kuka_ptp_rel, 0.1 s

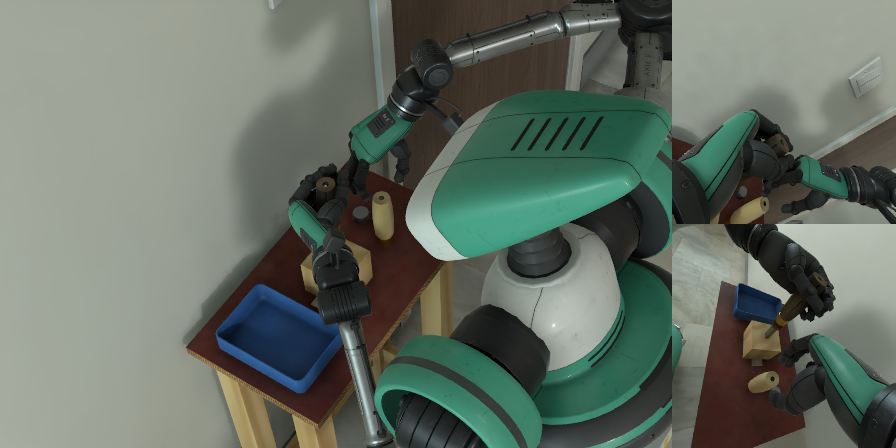R joints 136 73 -120 126 106 -49 -15, 456 -163 146, 0 0 -100, 48 88 -1, 45, tips 15 17 124, 24 76 125, 6 77 125, -10 40 66, -21 39 59. L joints 18 11 -31 134 17 -39 87, 476 -78 238, 19 -98 0, -98 -19 -1, 2, tips 15 -36 124, 21 -53 125, 4 -53 124, -12 -51 122, -28 -56 109. Torso joints 141. Base. Camera -262 740 1493, 42 -46 -78, -80 -59 -9

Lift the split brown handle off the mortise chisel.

R: PTP_REL {A1 -0.11, A2 -0.04, A3 -0.07, A4 -0.06, A5 -0.03, A6 0.10, A7 -0.06}
L: PTP_REL {A1 3.11, A2 0.40, A3 -0.35, A4 0.77, A5 -0.45, A6 -2.77, A7 2.85}
L: GRIP(0.0)
L: SET_thumb({thumb_x 0.1, thumb_y -1.8, thumb_z -1.7})
L: SET_index({index_x 0.0, index_y 0.5, index_z -1.4})
